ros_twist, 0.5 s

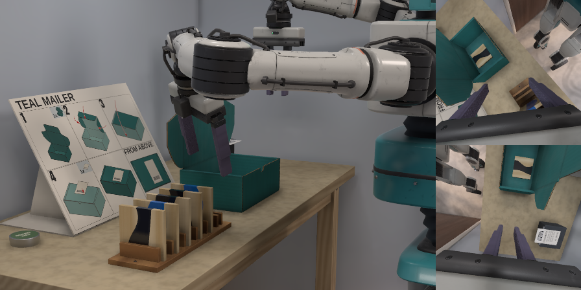R 521 -296 238, 0 0 -100, 100 7 0, 30. L 464 156 139, 4 -40 -92, -90 39 -21, 110. Base. Camera -261 1375 423, 49 -85 -18, -87 -50 0

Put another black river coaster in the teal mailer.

right_twist: {linear: {x: 0.000, y: 0.000, z: 0.000}, angular: {x: 0.00, y: 0.00, z: 0.00}}
right_gripper: {position: 0.030}
left_twist: {linear: {x: -0.022, y: 0.170, z: 0.002}, angular: {x: -0.36, y: 0.32, z: 0.54}}
left_gripper: {position: 0.110}
cmd_vel: {linear: {x: 0.000, y: 0.000}, angular: {z: 0.000}}
